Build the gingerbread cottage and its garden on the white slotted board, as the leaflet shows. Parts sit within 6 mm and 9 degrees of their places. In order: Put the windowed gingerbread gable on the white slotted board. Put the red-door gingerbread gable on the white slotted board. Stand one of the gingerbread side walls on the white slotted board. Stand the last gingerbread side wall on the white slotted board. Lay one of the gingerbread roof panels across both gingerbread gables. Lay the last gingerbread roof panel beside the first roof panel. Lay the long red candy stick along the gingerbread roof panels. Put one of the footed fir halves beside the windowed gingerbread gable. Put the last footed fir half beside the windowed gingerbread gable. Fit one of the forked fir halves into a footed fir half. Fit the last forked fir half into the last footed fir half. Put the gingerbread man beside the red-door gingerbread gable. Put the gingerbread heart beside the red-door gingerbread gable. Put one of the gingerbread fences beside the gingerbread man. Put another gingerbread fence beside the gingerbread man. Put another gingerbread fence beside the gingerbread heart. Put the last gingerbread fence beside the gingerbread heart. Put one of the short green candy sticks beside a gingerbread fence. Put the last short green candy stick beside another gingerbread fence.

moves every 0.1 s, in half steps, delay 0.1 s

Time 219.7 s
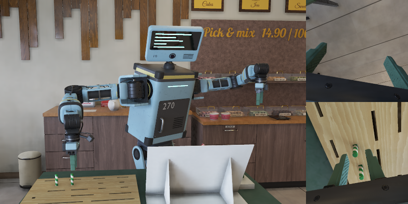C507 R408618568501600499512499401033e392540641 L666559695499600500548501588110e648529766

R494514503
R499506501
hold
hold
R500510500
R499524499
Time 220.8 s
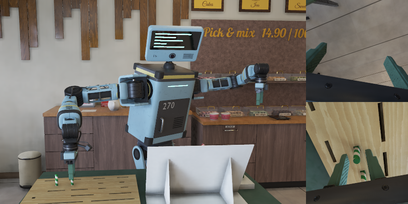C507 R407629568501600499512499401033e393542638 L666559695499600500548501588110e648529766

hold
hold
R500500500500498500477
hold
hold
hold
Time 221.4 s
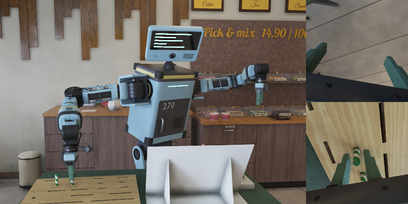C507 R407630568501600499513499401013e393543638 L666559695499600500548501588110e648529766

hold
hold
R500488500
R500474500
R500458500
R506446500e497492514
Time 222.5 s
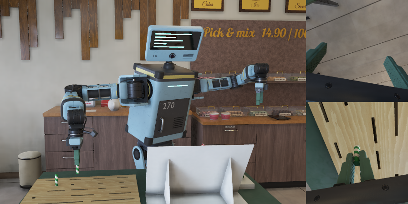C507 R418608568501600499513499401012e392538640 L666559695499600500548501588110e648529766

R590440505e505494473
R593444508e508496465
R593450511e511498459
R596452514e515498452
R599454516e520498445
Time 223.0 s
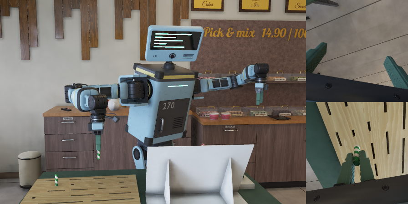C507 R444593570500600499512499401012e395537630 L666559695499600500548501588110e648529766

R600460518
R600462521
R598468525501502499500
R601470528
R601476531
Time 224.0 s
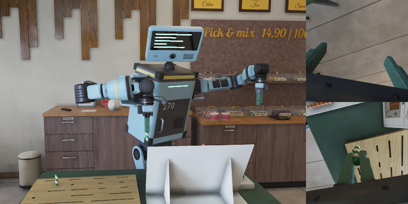C507 R499577587500600500511500401012e425532589 L666559695499600500548501588110e648529766

R599502546499502499500
R596510549
R595512550
R592518553e614494466
R589524553e612496476
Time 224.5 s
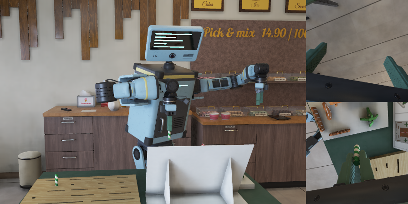C507 R526579601500600499511499401012e456530575 L666559695499600500548501588110e648528766

R589528556e616504483
R586536559e615512493
R582540557e609518501
R578546558e606522510
R572554558e599528516
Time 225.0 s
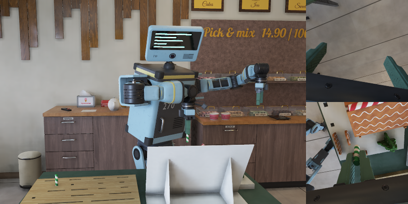C507 R550589617500600499510499401012e488533574 L666559695499600500548501588110e648529766

R569558558501502499500
R565562557
R558574555
R550578549
R539582541
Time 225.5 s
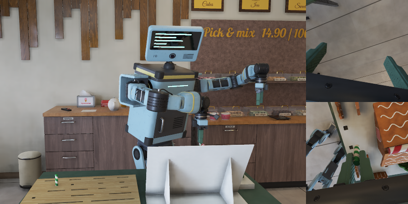C507 R568607633500600500510500400012e511545583 L666559695499600500548501588110e648529766

R526578527
R512562513
R503540503
R501518499
hold
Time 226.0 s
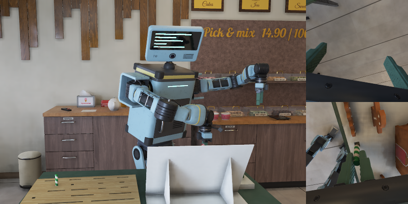C507 R573623638501600500509500400012e516553587 L666559695499600500548501588110e648529766

R500500500
hold
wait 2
R500502500
R500504500
R499508501
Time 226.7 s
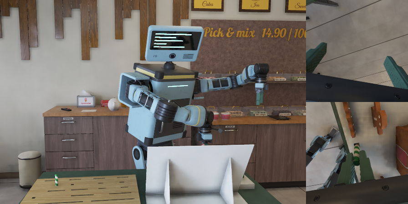C507 R573623638501600500509500400012e515554587 L666559695499600500548501588110e648529766

R500510500
R500510500
R500510500
R500512500
R500512500
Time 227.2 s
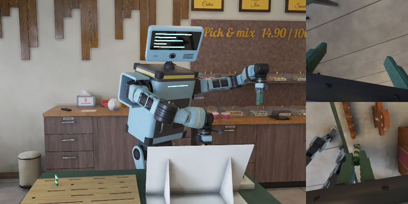C507 R573626638501600500510500400012e515555588 L666559695499600500548501588110e648529766

R500510500
R499510499
R499512499
R500512500499500499511
hold
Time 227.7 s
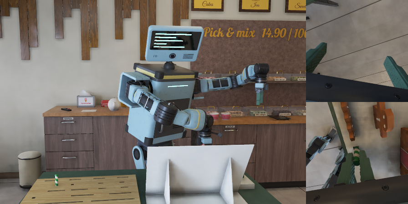C507 R573629638501600500509500400018e515557588 L666559695499600500548501588110e648529766

R500502500500500500500
R500500500
hold
hold
R500486500e504486499
R500470500
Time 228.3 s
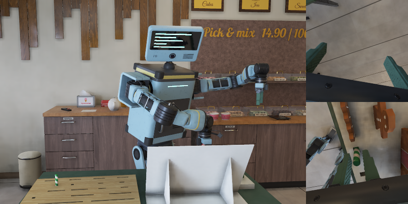C507 R573629638501600500509500400023e515556588 L666559695499600500548501588110e648529766

R501444501
R500420500
R500406500
R499406499
R493426493
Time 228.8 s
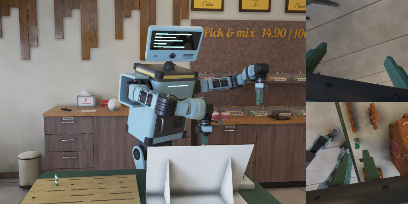C507 R573607638502600500509500400023e515545585 L666559695499600500548501588110e648529766

R485450481499500501510
R466470461
R445480442
R429492432
R422496427e395486465
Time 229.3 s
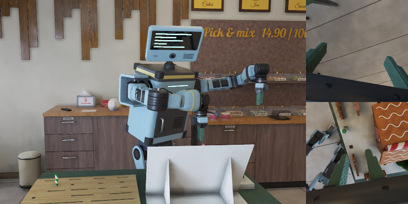C507 R561599626501600499510499400033e500540578 L666559695499600500548501588110e648529766

R417498427
R415498432
R412500434501498501500
R412502437
R412504440
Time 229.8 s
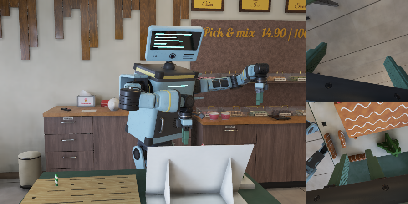C507 R538599607501600500510500401033e467538574 L666559695499600500548501588110e648529766

R409506443e384492520
R408506444e385490530
R407504445
R405504450
R404508451
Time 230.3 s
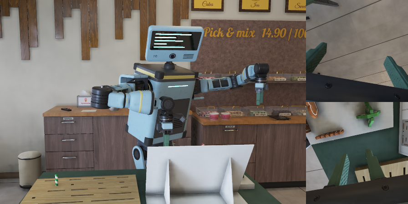C507 R512600591501600499511499401033e434537583 L666559695499600500548501588110e648529766

R401508454
R401508457
R401508459499498501500
R399510461
R399510464
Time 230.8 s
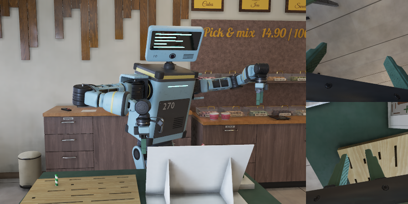C507 R484603579501600499511499401033e410535602 L666559695499600500548501588110e648529766

R399510466e445496572
R396510469e454502571
R397510471
R396512475
R397510476500498500500
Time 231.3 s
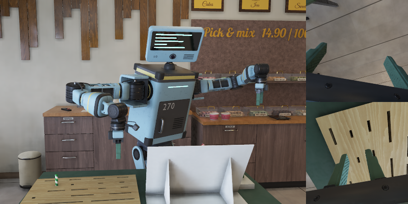C507 R456605570501600499511499401033e398534621 L666559695499600500548501588110e648529766

R393514481e478498552
R393514483e480502549
R394514485e485500542
R391516488e489498535
R394516490e491500531
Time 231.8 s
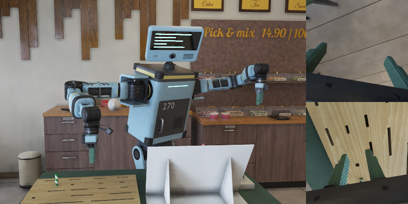C507 R426610565501600500512499401033e394533634 L666559695499600500548501588110e648529766

R393516495e492502527
R394518499e494502522
R397522502e497504514
R404526503e498508510
R416528505e498512507
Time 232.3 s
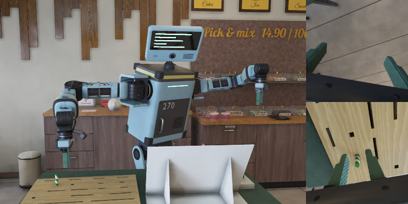C507 R397615565501600500512499401033e392535639 L666559695499600500548501588110e648529766

R448526506
R476524504
R493514501
hold
R500500500
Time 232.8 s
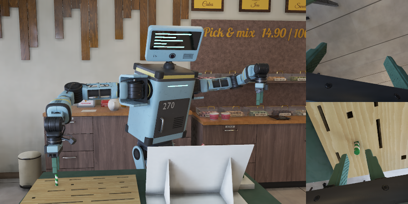C507 R390620566501600499512499401033e392536638 L666559695499600500548501588110e648529766

hold
R500502500
R501512499
R501524499
R499536499
R500540500
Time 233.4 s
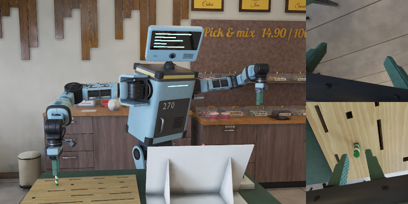C507 R390625566500600499512499401033e393537637 L666559695499600500548501588110e648529766

R500532500
R500520500
R501508499
R500502500
hold
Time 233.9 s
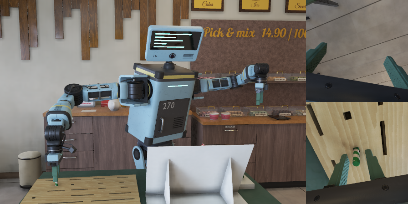C507 R390630565500600499512499401033e393539635 L666559695499600500548501588110e648529766

R500500500500498500477
hold
R500500500500500500500
hold
R500500500
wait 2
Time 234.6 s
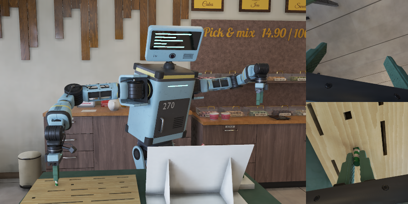C507 R390630566500600499513499401011e393539635 L666559695499600500548501588110e648529766

R500488500e498502507
R500474500e497498514
R500460500e495490515
R506452500e495486515
R528458495
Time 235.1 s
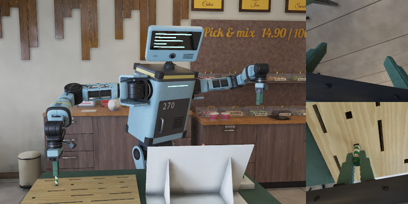C507 R390622566500600499513499401011e392537638 L666558695499600500548501588110e648528766

R555466489
R581468486
R598472490e503492486
R605476494e505498482
R605476497e506498478
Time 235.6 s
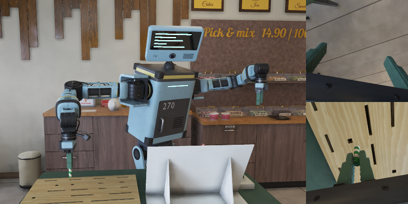C507 R412614563500600499513499401011e393534635 L666559695499600500548501588110e648529766

R606478501e509498472
R607480505500502500500e511500468
R604484508e512502464
R606482512e517502457
R604484517e519502454
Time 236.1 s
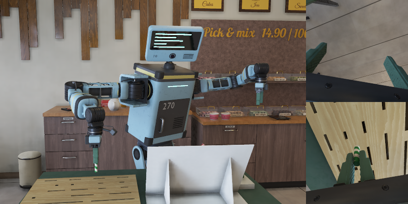C507 R442608565500600499512499401011e396534626 L666559695499600500548501588110e648529766

R606486521501500499500e522506451
R604488522e525506448
R604488525e531504443
R604488531e538506439
R602488535
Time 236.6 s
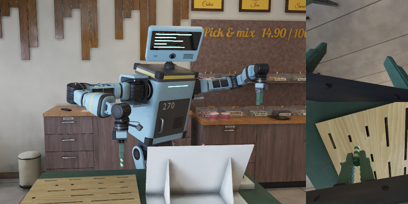C507 R471604572500600499512499401011e404535611 L666559695499600500548501588110e648529766

R600490538
R599492541500502500500
R598494545
R599496549e572500431
R594496552
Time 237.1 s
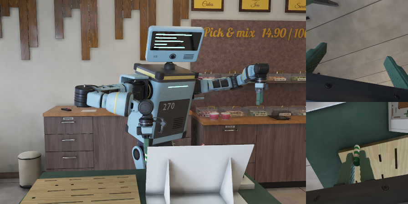C507 R498602584500600499511499401011e422537592 L666559695499600500548501588110e648529766

R592496553
R589502559501502499500
R588502560
R586504564e611504457
R585506566
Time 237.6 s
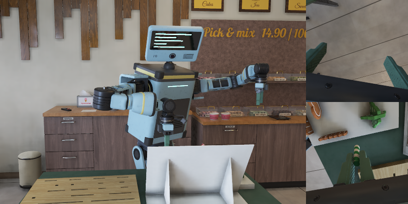C507 R523602601501600499510499401011e449538577 L666559695499600500548501588110e648529766

R583510570
R579514574
R573518574
R570524574e617520507
R568532577e613524517
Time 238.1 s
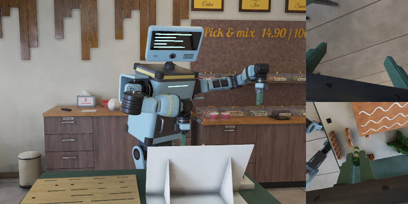C507 R544607621501600500510500400011e483543574 L666559695499600500548501588110e648529766

R560542575e601534525
R545554562e579542527
R530564546e555544525
R515554524
R504534507
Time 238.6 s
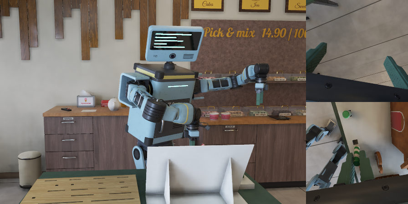C507 R555621636500600500510500400011e502553581 L666559695499600500548501588110e648529766

R500516500
hold
R500500500500502500500
R500500500
hold
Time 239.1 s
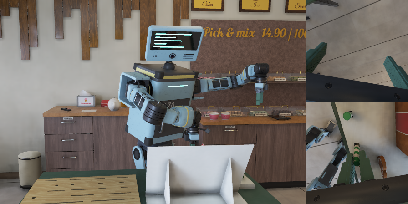C507 R556623636501600500509500400011e502555581 L666559695499600500548501588110e648529766

hold
R500502500
R500506500
R500510500
R500510500
R500510500
R500512500499500499500
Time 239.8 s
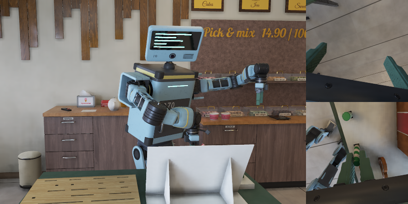C507 R556625636501600500509500400011e502556581 L666559695499600500548501588110e648529766

R500512500
R500512500
R500512500
R500510500
R500510500
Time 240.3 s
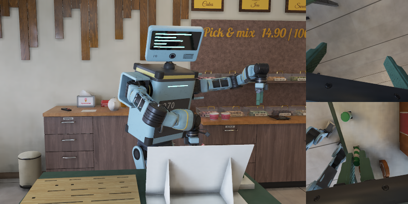C507 R556629636501600499509499400011e502558582 L666559695499600500548501588110e648529766

R500508500500500500511
hold
hold
hold
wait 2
R500492500
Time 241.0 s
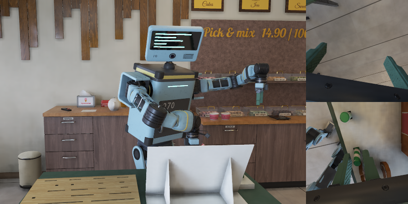C507 R556630636501600499509499400022e502558582 L666559695499600500548501588110e648529766

R500480500
R500462500
R500446497500500500540
R502432493500500500540
R500424489500500500540e496450487
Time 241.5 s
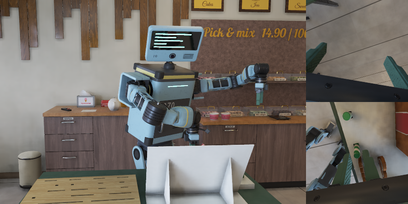C507 R556620636502600499509499400033e502552580 L666559695499600500548501588110e648529766

R500418486501498501530
R502412484
R502420487500500500500
R500436489
R502454490
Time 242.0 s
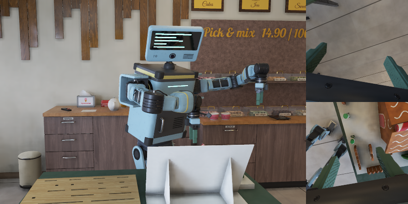C507 R556598632502600500510499400071e499539577 L666559695499600500548501588110e648529766

R502472493
R501488499
hold
R500500500
hold
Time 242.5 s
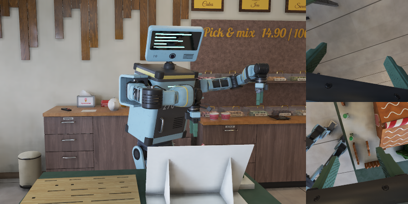C507 R556592631501600500510499400071e499537577 L666559695499600500548501588110e648529766

hold
hold
hold
hold
hold
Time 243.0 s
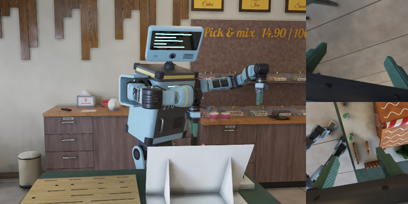C507 R556592631501600500509499400071e499537577 L666559695499600500548501588110e648529766

hold
hold
hold
hold
hold
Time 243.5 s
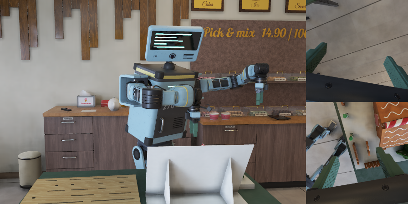C507 R556592631501600500509499400071e499537577 L666559695499600500548501588110e648529766

done
